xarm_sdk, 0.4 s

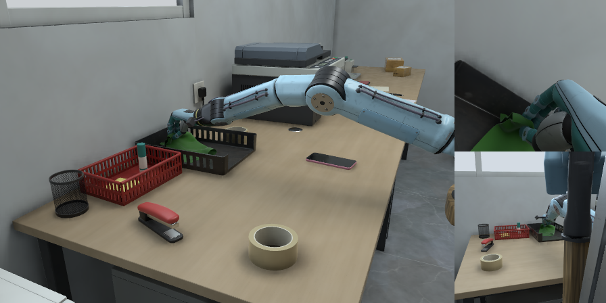R 1222 -94 59, 55 -8 -83, 82 -11 56, 1, tips 15 38 123, 21 54 125, 4 55 125, -12 50 122, -28 51 109. Camera 422 1000 483, 44 -83 -35, -89 -46 -2
arm.set_servo_cartesian([1222.1, -93.7, 59.2, 146.2, 0.2, 81.9])
arm.set_gripper_position(10)
arm.move_thumb(14.5, 38.3, 123.4)
arm.move_index(20.9, 54.3, 125.3)
arm.move_middle(3.6, 54.6, 124.9)
arm.move_ring(-12.4, 49.6, 122.1)
arm.move_little(-27.9, 51.3, 109.3)

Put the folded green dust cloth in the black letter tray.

arm.set_servo_cartesian([1225.2, -92.6, 60.3, 144.9, 0.2, 82.1])
arm.set_gripper_position(0)
arm.move_thumb(16.3, 49.7, 119.2)
arm.move_index(20.6, 47.1, 122.8)
arm.move_middle(3.9, 51.4, 123.5)
arm.move_ring(-12.4, 49.5, 122.1)
arm.move_little(-27.9, 51.2, 109.3)
